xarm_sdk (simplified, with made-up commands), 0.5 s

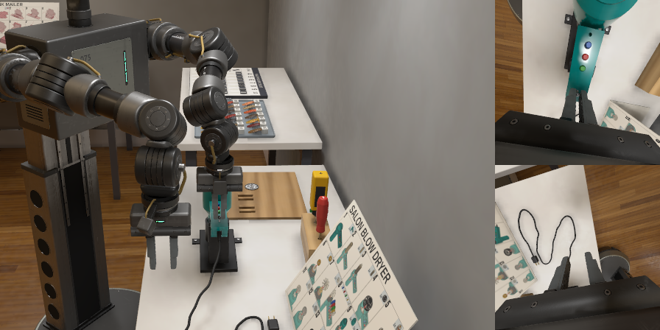R 669 -366 251, 0 0 -100, -78 -62 0, 29. L 575 -57 183, 0 0 -100, 78 62 0, 7. Base. Camera 1314 -1043 900, -50 75 -43, 82 56 2
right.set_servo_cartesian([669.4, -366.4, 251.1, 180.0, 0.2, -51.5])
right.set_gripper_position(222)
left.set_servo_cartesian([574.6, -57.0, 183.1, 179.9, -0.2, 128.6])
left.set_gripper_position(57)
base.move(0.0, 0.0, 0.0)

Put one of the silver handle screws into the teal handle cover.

right.set_servo_cartesian([669.1, -366.5, 251.1, 180.0, 0.2, -51.5])
left.set_servo_cartesian([573.0, -57.1, 180.8, 180.5, 0.1, 128.6])
left.set_gripper_position(2)
